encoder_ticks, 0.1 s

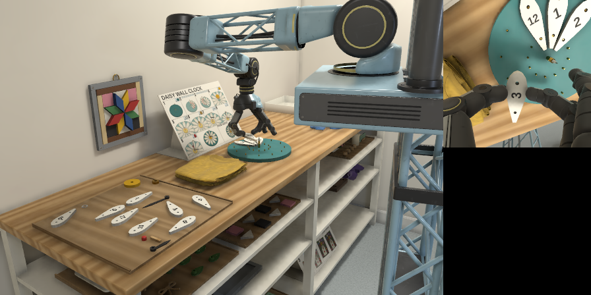R joints 1 91 -72 98 93 71 35, 518 -493 100, -2 -2 -100, -70 -71 3, 27, tips 0 -27 158, 30 95 176, 0 24 161, -30 106 172. Torso joints 745. Base. Camera 4 1023 583, 37 -87 -32, -93 -38 -3
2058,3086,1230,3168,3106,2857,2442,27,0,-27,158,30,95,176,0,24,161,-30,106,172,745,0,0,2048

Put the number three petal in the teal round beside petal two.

2121,3087,1224,3113,3085,2859,2682,12,0,-18,154,30,96,176,0,9,154,-30,105,172,742,0,0,2048
